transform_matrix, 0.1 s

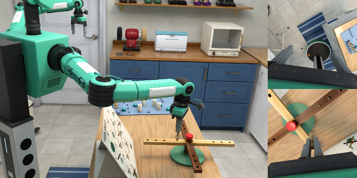R 223 -768 182, 0 1 -100, -98 -22 -1, 9. L 568 251 432, 0 0 -100, 0 -100 0, 110. Base. Camera -814 -1265 818, 75 55 -37, 60 -80 4
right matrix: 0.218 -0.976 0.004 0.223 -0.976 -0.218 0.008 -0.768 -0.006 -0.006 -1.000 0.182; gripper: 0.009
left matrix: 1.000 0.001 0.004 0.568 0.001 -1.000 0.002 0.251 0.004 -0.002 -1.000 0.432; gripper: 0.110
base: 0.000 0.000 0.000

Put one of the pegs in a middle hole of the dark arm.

right matrix: 0.217 -0.976 0.002 0.204 -0.976 -0.217 0.001 -0.821 0.000 -0.003 -1.000 0.186; gripper: 0.000
left matrix: 1.000 0.001 0.003 0.568 0.001 -1.000 0.003 0.251 0.003 -0.003 -1.000 0.431
